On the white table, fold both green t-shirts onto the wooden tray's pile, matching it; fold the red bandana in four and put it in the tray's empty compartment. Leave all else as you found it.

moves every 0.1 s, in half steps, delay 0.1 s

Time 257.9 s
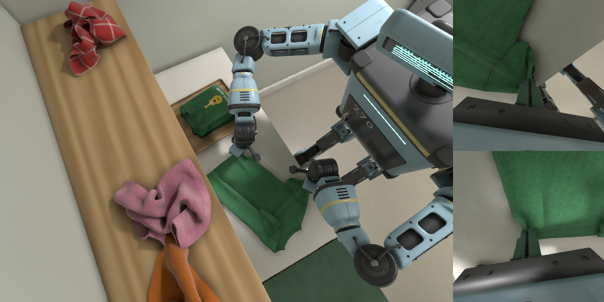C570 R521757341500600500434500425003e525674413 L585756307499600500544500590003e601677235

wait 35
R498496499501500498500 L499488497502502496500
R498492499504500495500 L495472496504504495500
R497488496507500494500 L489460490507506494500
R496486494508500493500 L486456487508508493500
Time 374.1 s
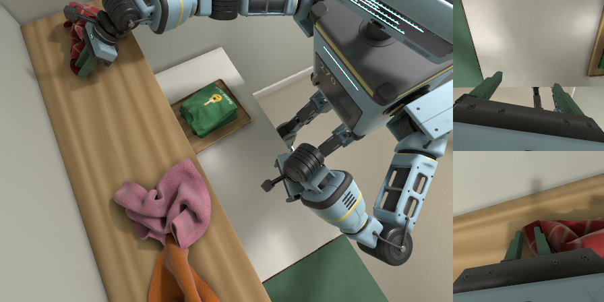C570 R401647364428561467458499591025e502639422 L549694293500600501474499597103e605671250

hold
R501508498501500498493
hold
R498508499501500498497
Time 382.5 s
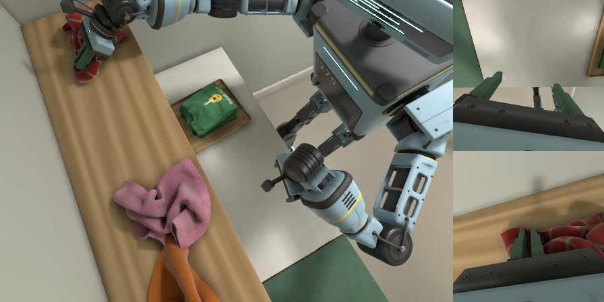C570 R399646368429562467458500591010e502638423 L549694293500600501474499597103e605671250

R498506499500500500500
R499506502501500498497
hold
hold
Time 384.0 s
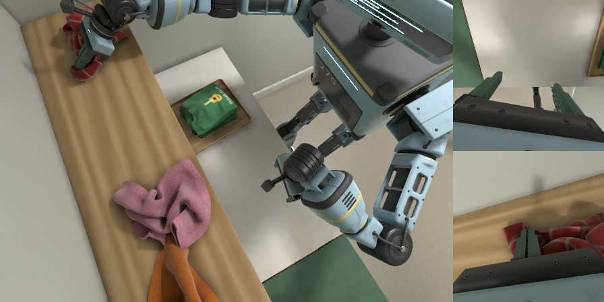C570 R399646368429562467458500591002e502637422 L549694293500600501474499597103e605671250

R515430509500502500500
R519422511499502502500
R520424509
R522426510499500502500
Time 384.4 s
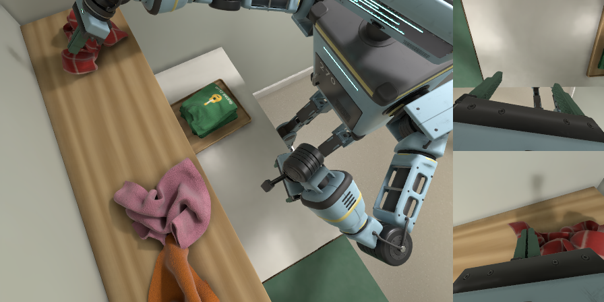C570 R402631370428562467458500591002e504629420 L549694293500600501474499597103e605670250

R526426510498500504500
R526428515497502505500
R529428514497502505500
R532428513497500507500
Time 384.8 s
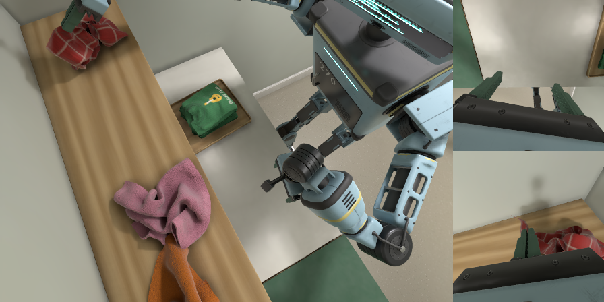C570 R408615372427559467459500591002e506621423 L549694293500600501474499597103e605671250

R534428512497500507500
R533430514497500507500
R534436512497498507500
R523460508
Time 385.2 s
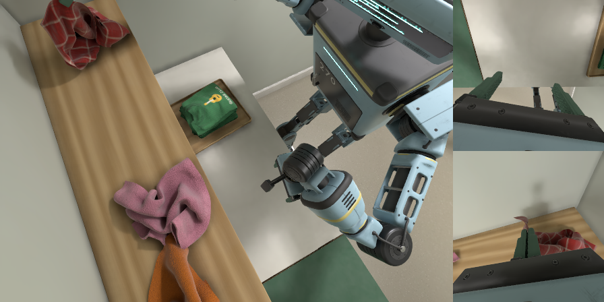C570 R415600375423555466459500591002e508617428 L549694293500600501474499597103e605671250

hold
hold
hold
hold
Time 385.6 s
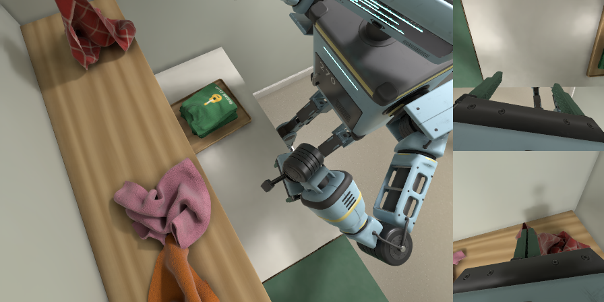C570 R417595376423553465458500591002e508615430 L549694293500600501474499597103e605671250

hold
hold
hold
hold
hold
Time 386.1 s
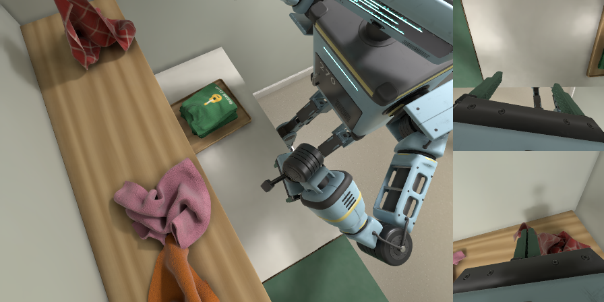C570 R417595376423553465458500591002e508615430 L549694293500600501474499597103e605671250

hold
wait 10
Re505490509
Re508482515
R502498501
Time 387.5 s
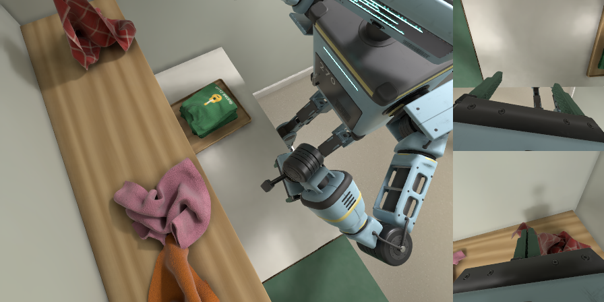C570 R417595376423553465458500591002e508614431 L549694293500600501474499597103e605671250

Re508484511
Re510482511
Re512482512
R501498498
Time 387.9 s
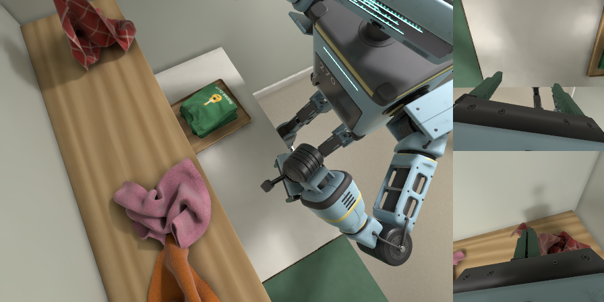C570 R417595376423553465459500591002e510611433 L549694293500600501474499597103e605671250

R506490501499500502500e510484511
R522462504497498505500e516476523
R539436512496498509500
R549432510494498508500
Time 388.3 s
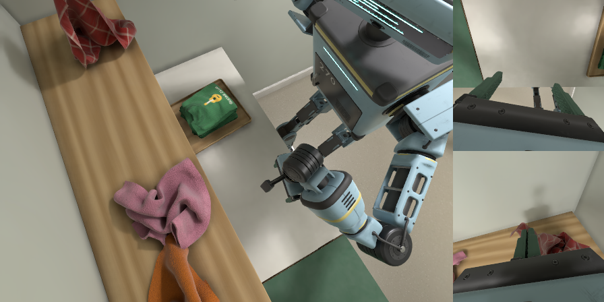C570 R419591377422551464458500591002e513607436 L549694293500600501474499597103e605671250

R550434506494498508500
R553438501497496507500
R556442498497496507500
R560446495497494507500
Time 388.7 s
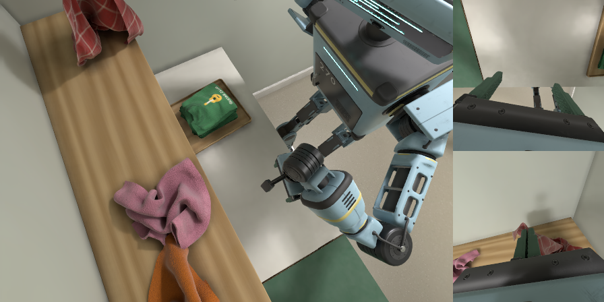C570 R430577378419545461457500590002e516601442 L549694293500600501474499597103e605671250

R562450491497494507500
R565458489497494505500
R570466487497492505500
R573480486497492505500
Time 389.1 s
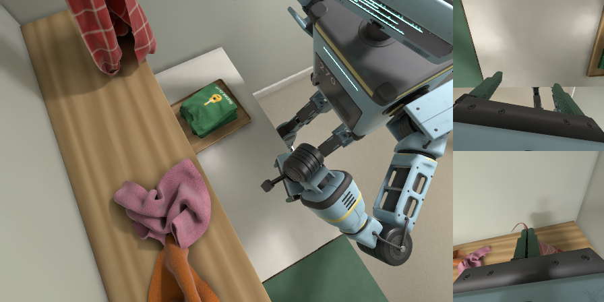C570 R443566376419539457453500588002e520597446 L549694293500600501474499597103e605671250

R576492485496490503500
R576500478497490501500
R577500477499490502500
R577502472500490500500
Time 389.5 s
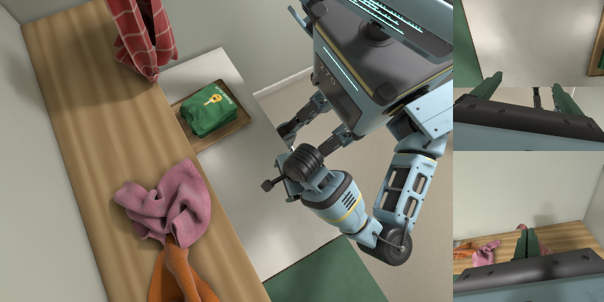C570 R459564372421536451447501585002e522597453 L549694293500600501474499597103e605671250

R575502471500488500500
R576502470500488500500
R575504467501488498500
R574504464502488496500
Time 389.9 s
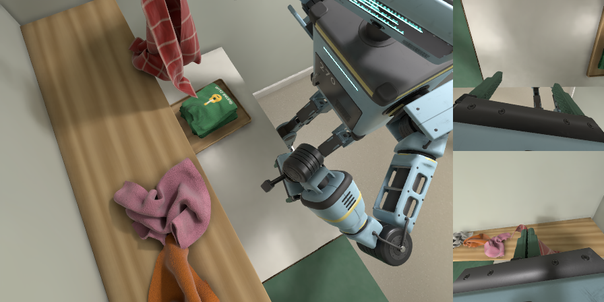C570 R474564367424535445442500581002e524595455 L549694293500600501474499597103e605671250

R572506461504488497500
R571506458504488497500
R568506455504488497500
R566508449504486495500
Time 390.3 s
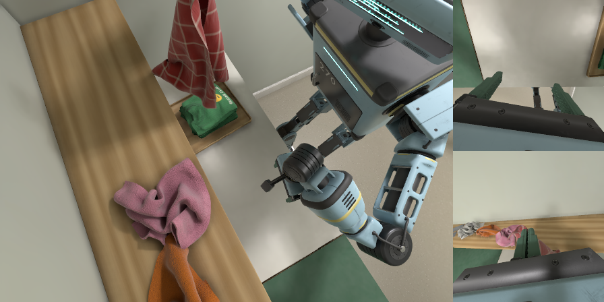C570 R491565358430538439435500576002e526593452 L549694293500600501474499597103e605671250

R563510446504486495500
R559514444505486494500
R556520442507486494500
R552524441506486496500
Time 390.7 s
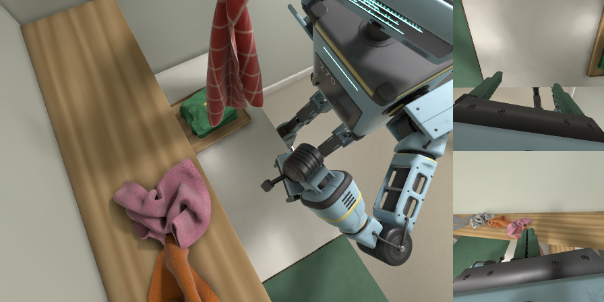C570 R503567348437541435428500570002e527590444 L549694293500600501474499597103e605671250

R550526440504486495500e509492462
R546528440505486494500
R540526444504488495500
R530520455504492497500
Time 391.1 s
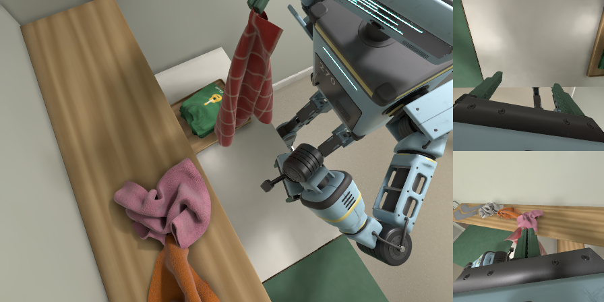C570 R515573334446547430421500561002e529588435 L549694293500600501474499597103e605671250

R518514471503494499500e510492483
R509508486
hold
hold
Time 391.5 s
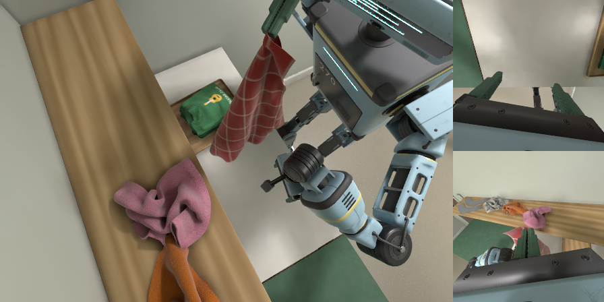C570 R520576327450550429418500558002e531587431 L549694293500600501474499597103e605671250

hold
hold
hold
hold
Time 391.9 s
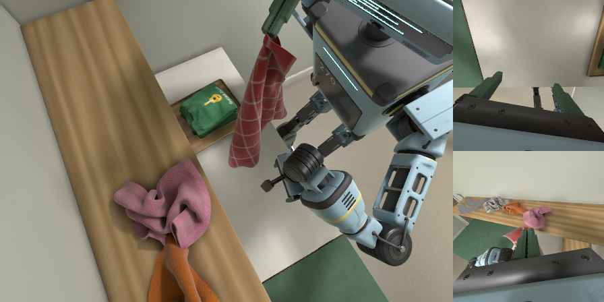C570 R520577327450549429418500557002e531587431 L549694293500600501474499597103e605671250

hold
hold
hold
hold
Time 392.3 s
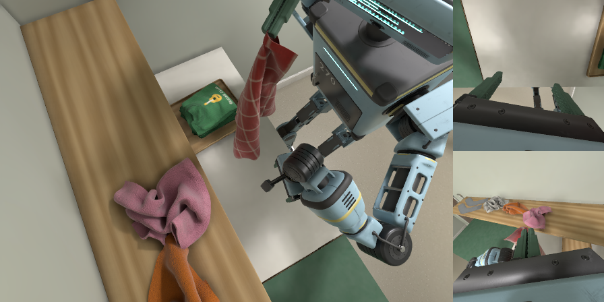C570 R520576327450549429418500558002e531587431 L549694293500600501474499597103e605671250

hold
hold
hold
hold
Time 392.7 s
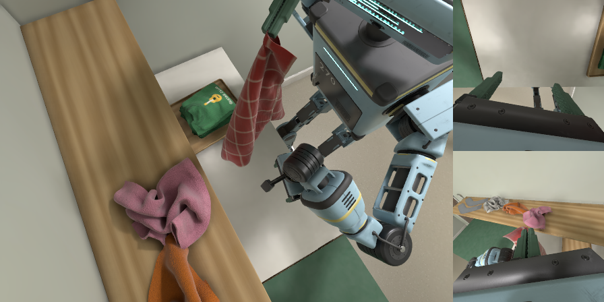C570 R520576327450549429418500558002e531587431 L549694293500600501474499597103e605671250

hold
hold
hold
hold
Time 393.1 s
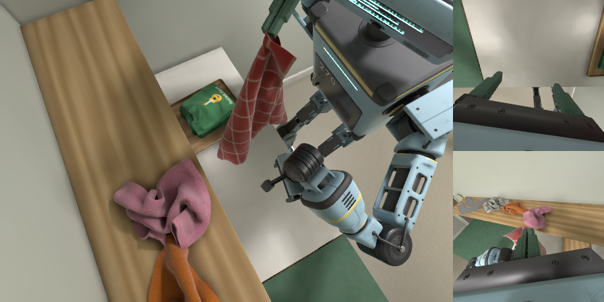C570 R520576327450549429418500558002e531587431 L549694293500600501474499597103e605671250

hold
hold
hold
hold
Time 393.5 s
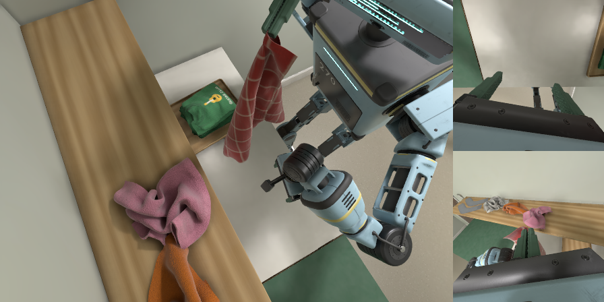C570 R520576327450549429418500558002e531587431 L549694293500600501474499597103e605671250

hold
hold
hold
hold
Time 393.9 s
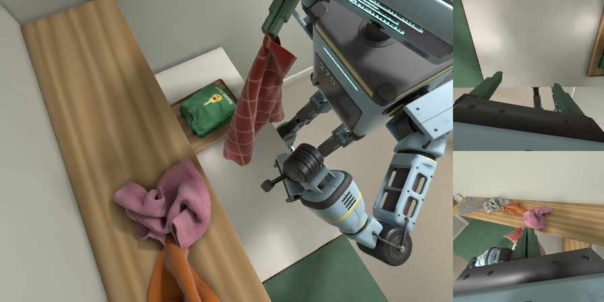C570 R520576327450549429418500558002e531587431 L549694293500600501474499597103e605671250

hold
hold
hold
hold
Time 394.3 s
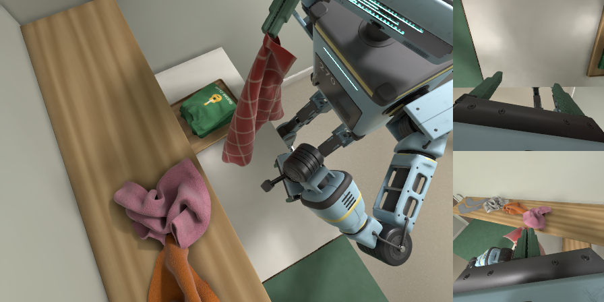C570 R520576327450549429418500558002e531587431 L549694293500600501474499597103e605671250

hold
hold
hold
hold
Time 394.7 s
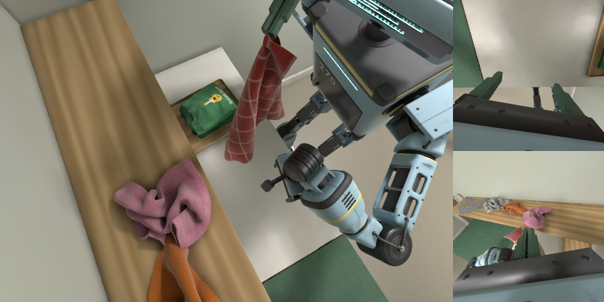C570 R520576327450549429418500558002e531587431 L549694293500600501474499597103e605671250

hold
hold
hold
hold
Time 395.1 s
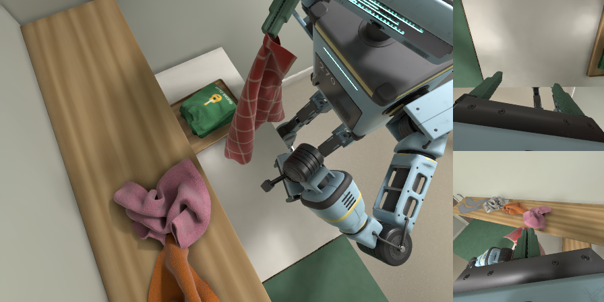C570 R520576327450549429418500558002e531587431 L549694293500600501474499597103e605671250

hold
hold
hold
hold
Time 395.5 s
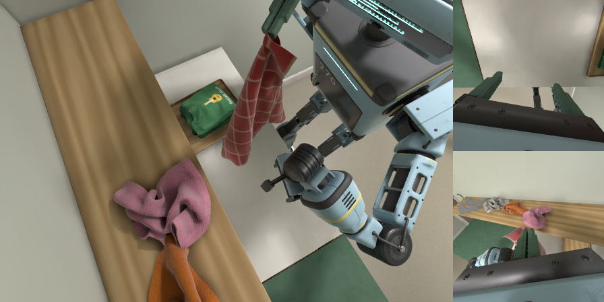C570 R520576327450549429418500558002e531587431 L549694293500600501474499597103e605671250

hold
hold
hold
hold
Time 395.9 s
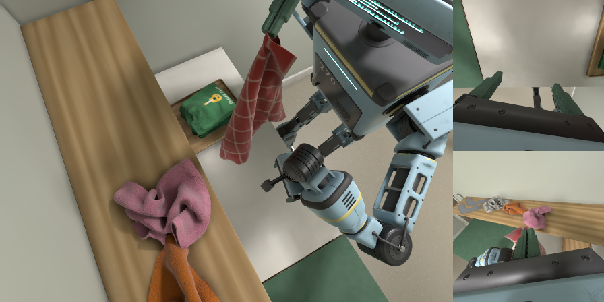C570 R520576327450549429418500558002e531587431 L549694293500600501474499597103e605671250

hold
hold
hold
hold
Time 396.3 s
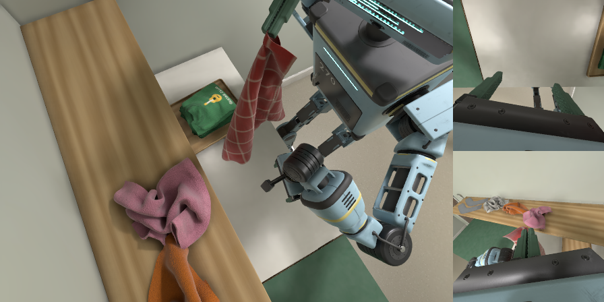C570 R520576327450549429418500558002e531587431 L549694293500600501474499597103e605671250

hold
hold
hold
hold
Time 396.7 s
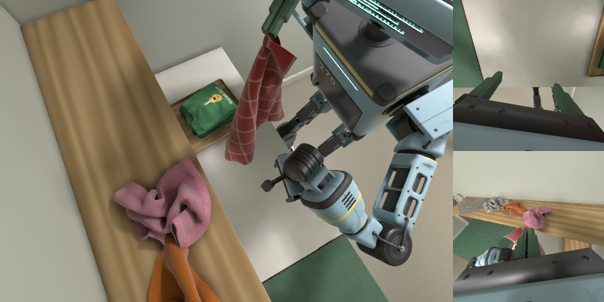C570 R520576327450549429418500558002e531587431 L549694293500600501474499597103e605671250

hold
hold
hold
hold
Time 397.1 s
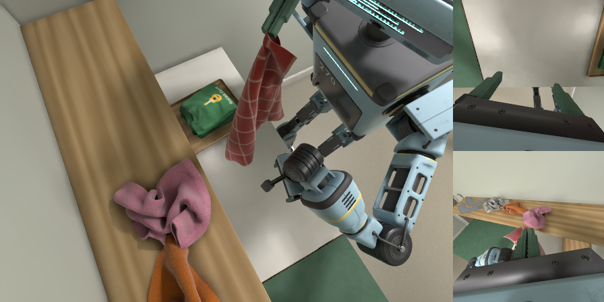C570 R520576327450549429418500558002e531587431 L549694293500600501474499597103e605671250

hold
hold
hold
hold
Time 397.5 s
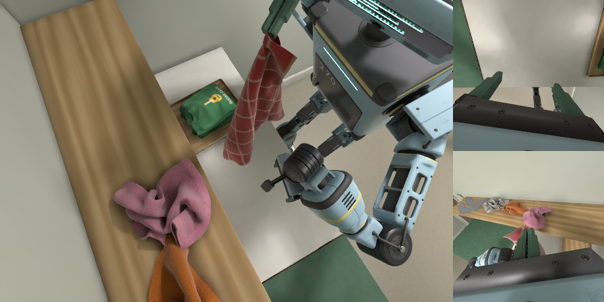C570 R520576327450549429418500558002e531587431 L549694293500600501474499597103e605671250

hold
hold
hold
hold
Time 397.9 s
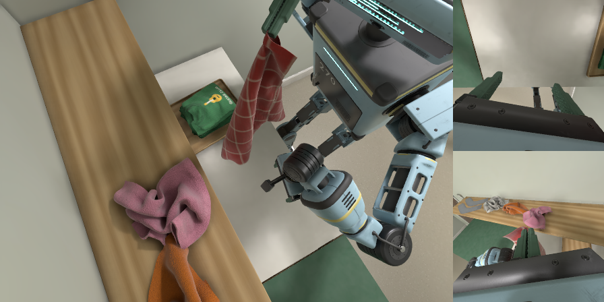C570 R520576327450549429418500558002e531587431 L549694293500600501474499597103e605671250

hold
hold
L500496500500502500460
L508482497499506506460e513480491
L515464496499512511460e530458479
